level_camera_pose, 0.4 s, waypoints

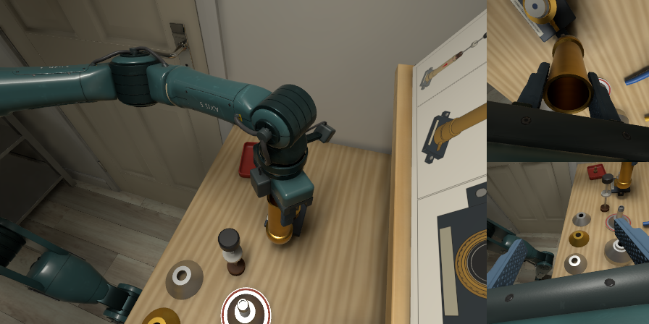R -234 310 -110, 10 41 91, 100 -3 -9, 110. L 33 430 252, 0 100 -1, 37 -1 -93, 46. Base. Camera 591, -6 77 64, 100 7 0
R441578222510541591600497491110 L508608313500600499537499407046 B500500500

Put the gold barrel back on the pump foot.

L511604322501600500593499463035
